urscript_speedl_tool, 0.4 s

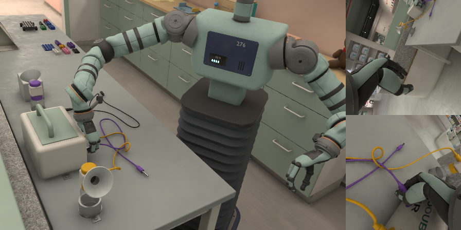R -210 668 864, -19 95 24, 59 31 -75, 0, tips 23 39 101, 18 48 105, 4 40 101. L 402 558 632, -7 94 -33, 94 17 30, 26, tips 13 -20 104, 18 -58 105, 3 -59 105. Base. Camera 708, 6 51 86, 99 -11 0

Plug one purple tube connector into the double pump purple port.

speedl(in_tool([0.000, -0.001, 0.000, 0.00, 0.00, 0.00]), a=5) # right
rq_move(179) # right
set_thumb([-0.019, -0.038, 0.009]) # right
set_index([0.000, 0.027, 0.000]) # right
set_middle([-0.001, 0.051, 0.009]) # right
speedl(in_tool([0.000, 0.000, 0.000, 0.00, 0.00, 0.00]), a=5) # left
rq_move(173) # left
set_thumb([0.000, 0.000, 0.000]) # left
set_index([0.000, 0.000, 0.000]) # left
set_middle([0.000, 0.000, 0.000]) # left
set_base([0.000, 0.000, 0.000])
